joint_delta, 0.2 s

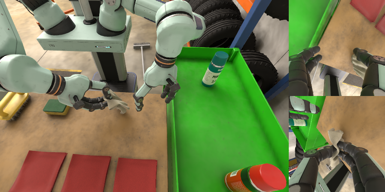R joints -33 69 -10 61 9 80 48, 566 248 904, -35 49 -80, 46 -65 -60, 0, tips 0 -11 176, 15 7 177, -15 7 178. L joints 70 82 107 100 136 -134 22, 569 436 908, 12 -14 -98, 55 -81 18, 100, tips 0 62 177, 15 -60 178, -15 -60 178. Torso joints 491. Camera 872 433 1345, -60 -6 -80, -8 100 -2

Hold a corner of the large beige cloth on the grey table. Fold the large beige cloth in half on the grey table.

R523512503495499498478500t500527485i500479489m500478489 L500500500500500500500501t500500500i500500500m500500500
